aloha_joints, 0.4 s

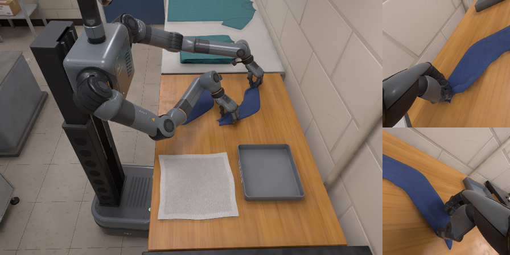R joints 45 -1 -62 71 2 -95 96, 565 97 870, 0 -1 -100, 88 -47 0, 41, tips 17 18 123, 26 76 125, 6 76 125, -15 76 121. L joints 39 41 -25 60 65 -55 -26, 708 354 868, 1 0 -100, -88 47 -1, 0, tips 16 -39 125, 24 -54 125, 6 -54 125, -13 -47 121. Torso joints 705. Base. Camera 448 -893 1855, -5 68 -74, 100 7 0
[0.685, 0.716, -0.431, 1.041, 1.140, -0.952, -0.450, 0.00, 0.016, -0.039, 0.125, 0.024, -0.054, 0.125, 0.006, -0.054, 0.125, -0.013, -0.047, 0.121, 0.786, -0.023, -1.076, 1.232, 0.035, -1.659, 1.671, 0.43, 0.017, 0.018, 0.123, 0.026, 0.076, 0.125, 0.006, 0.076, 0.125, -0.015, 0.076, 0.121, 0.705, 0.000, 0.000, 0.000]

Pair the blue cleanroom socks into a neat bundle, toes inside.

[0.694, 0.710, -0.435, 1.016, 1.145, -0.952, -0.462, 0.00, 0.023, -0.081, 0.102, 0.022, -0.030, 0.114, 0.006, -0.040, 0.118, -0.013, -0.048, 0.120, 0.791, -0.029, -1.086, 1.203, 0.043, -1.636, 1.680, 0.38, 0.017, 0.021, 0.123, 0.026, 0.072, 0.125, 0.006, 0.072, 0.125, -0.015, 0.073, 0.121, 0.703, 0.000, 0.000, 0.000]
